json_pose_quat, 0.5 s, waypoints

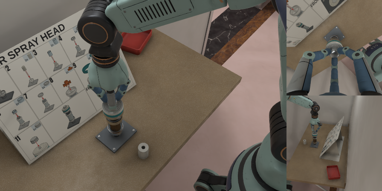R 396 108 176, 0 0 -100, -99 -13 0, 19, tips 0 -18 146, 17 8 147, -14 9 145. Base. Camera 105 475 790, 29 -54 -79, -88 -48 0
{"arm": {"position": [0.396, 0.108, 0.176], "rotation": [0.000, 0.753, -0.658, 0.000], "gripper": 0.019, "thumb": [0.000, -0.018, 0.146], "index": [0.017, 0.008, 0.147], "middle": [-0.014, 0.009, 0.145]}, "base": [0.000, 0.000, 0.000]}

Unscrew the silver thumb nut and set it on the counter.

{"arm": {"position": [0.396, 0.108, 0.182], "rotation": [0.000, 0.735, -0.678, 0.000], "gripper": 0.004, "thumb": [0.000, -0.010, 0.142], "index": [0.005, 0.001, 0.142], "middle": [-0.005, 0.004, 0.141]}}
